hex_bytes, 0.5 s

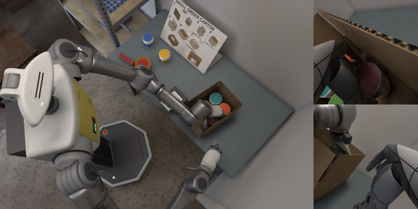R 205 1174 152, 30 85 43, 49 -52 70, 52, tips 11 4 134, 16 98 136, 7 47 80, -11 43 71. L 240 1294 341, -7 100 -1, -97 -7 -23, 51, tips 11 -5 134, 16 -96 136, 7 -49 68, -11 -47 60. Base. Camera 1374, -7 95 32, 100 7 0

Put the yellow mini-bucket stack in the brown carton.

8008008008008008007F58008008008008008008008008008008008007D684B4578008008007F380280F8008017E580080080A84B80081884C800800800
